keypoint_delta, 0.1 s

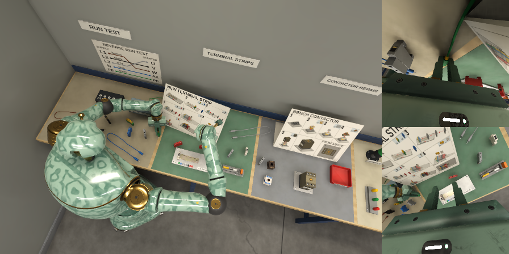R 122 1102 459, 10 93 37, 83 13 -55, 34. L -163 1399 589, 4 86 -50, 100 0 9, 12. Base. Camera 1415, 3 91 42, 100 -4 0

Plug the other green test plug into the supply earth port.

R500500500 L501497501488500499512500501 B500500500
